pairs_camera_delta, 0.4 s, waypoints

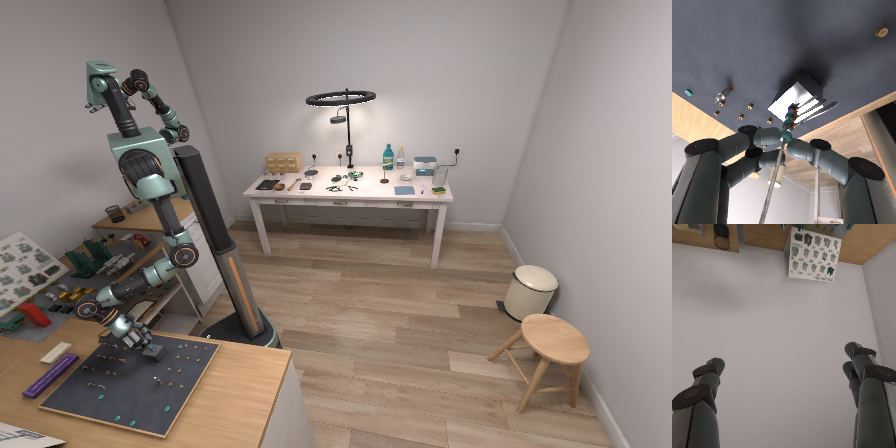R -1113 -558 1276, -88 46 13, 12 48 -87, 126, tips 0 -75 146, 12 74 147, -12 74 147. L -699 440 1007, 53 71 46, -41 -26 87, 3, tips 0 12 129, 12 -11 131, -12 -6 129. Base. Camera 1785, -7 -84 -54

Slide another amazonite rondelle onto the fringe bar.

R: position x=+0 y=+0 z=+0 | L: position x=+0 y=+0 z=+0 grip=+7 thumb thumb_x=+0 thumb_y=+4 thumb_z=+0 index index_x=+0 index_y=-4 index_z=+0 middle middle_x=+0 middle_y=-4 middle_z=+0 | base forward=+0 left=+0 turn_left=+0.0
